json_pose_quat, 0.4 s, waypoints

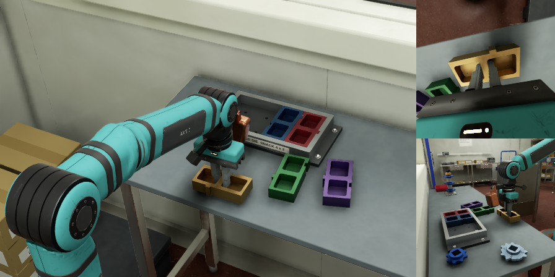R 580 113 836, -1 0 -100, -21 98 0, 14. Camera -315 -725 1990, 55 54 -64, 64 -76 -8
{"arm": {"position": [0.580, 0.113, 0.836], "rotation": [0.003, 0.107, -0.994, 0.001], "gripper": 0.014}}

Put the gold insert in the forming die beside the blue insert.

{"arm": {"position": [0.640, 0.129, 0.899], "rotation": [-0.001, 0.288, -0.958, 0.001], "gripper": 0.001}}
